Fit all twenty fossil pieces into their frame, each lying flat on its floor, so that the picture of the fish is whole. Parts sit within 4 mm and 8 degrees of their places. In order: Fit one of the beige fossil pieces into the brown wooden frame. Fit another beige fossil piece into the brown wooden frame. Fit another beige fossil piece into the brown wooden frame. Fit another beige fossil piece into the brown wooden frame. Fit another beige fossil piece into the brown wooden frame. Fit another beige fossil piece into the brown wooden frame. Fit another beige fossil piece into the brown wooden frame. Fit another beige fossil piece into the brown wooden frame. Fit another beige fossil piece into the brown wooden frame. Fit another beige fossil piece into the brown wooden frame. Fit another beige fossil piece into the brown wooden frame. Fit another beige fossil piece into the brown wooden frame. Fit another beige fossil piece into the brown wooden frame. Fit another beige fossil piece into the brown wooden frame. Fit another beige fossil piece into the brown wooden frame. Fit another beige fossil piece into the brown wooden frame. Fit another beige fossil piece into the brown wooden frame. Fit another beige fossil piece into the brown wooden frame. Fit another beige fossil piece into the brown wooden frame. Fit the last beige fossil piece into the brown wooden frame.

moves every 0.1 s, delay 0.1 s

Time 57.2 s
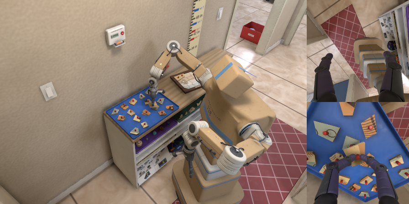C545 R501798553500600500491500400007t500488646i500512647e538696581 L544772410499600500470500595126t500575646i500426647e582697365

hold
hold
hold
hold
hold
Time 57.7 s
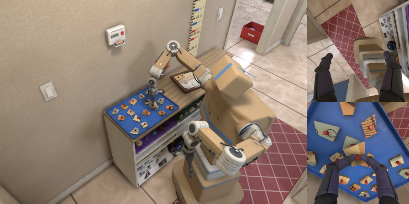C545 R501798554500600500491500400007t500488646i500512647e539696581 L544772410499600500470500595126t500575646i500426647e582696366

R505500503 L503501499
R510500508
R518501518500499500500
R526501528
R533501537500499500500
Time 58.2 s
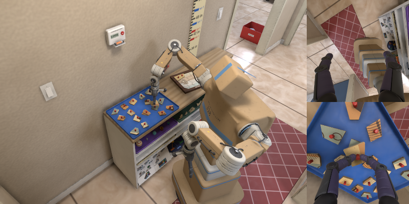C545 R505798559500600500492500400007t500488646i500512647e542697586 L544772410499600500470500595126t500575646i500426647e582696365

R537500539500499500500i500491496
R534500534501498499500t500506498i500489496
R531499529t500507497i500488495e527526525
R527499527501499499500t500509497i500486494e524514516
R527499528501499500500t500510496i500485493e525493509
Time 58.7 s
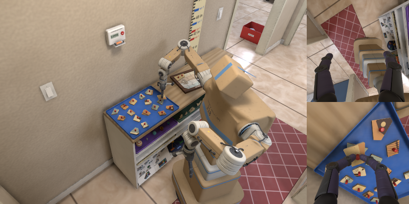C545 R520799577500600499495499400007t500488646i500511647e561708605 L544772410499600500470500595126t500575646i500426647e582696365

R529499532502499500500t500509496i500486494
R532499536t500506498i500490496 L503501499
R535501540501498499500t500505498i500491497
R536500543500498500500t500504498i500493497
R537500544500498500500
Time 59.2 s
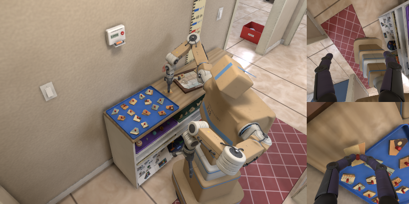C545 R535799595500600500497500400007t500488646i500511647e578696607 L544772410499600500470500595126t500575646i500426647e582696365

R537499543501498500500
R537500542501498500500
R537500543501498500500
R537500543500498499500
R537500542500498499500
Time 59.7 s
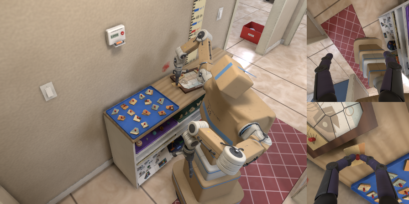C545 R553799617499600500500500400007t500487646i500511646e594687604 L544772410499600500470500595126t500575646i500426647e582696365

R536500542501498500500
R536499542501498500500
R536499542501498500500
R537500542501498500500
R537500542501498500500t500506498i500492497
